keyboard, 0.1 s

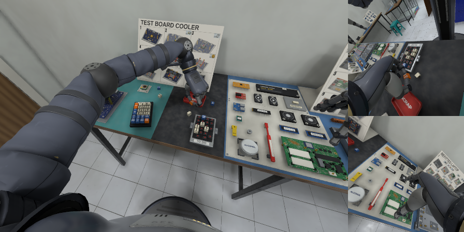R 420 298 212, 0 100 0, 32 -1 95, 96, tips 15 -12 123, 21 106 124, 4 106 125, -13 107 122, -28 104 102. L 83 427 410, 1 100 -1, -57 1 82, 5, tips 18 -32 107, 18 -60 108, 7 -45 65, -10 -42 58, -22 -41 52. Base. Camera 1336, 0 78 62, 100 0 0

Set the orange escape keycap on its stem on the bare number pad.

L> d6 f2 s9 e9 x5
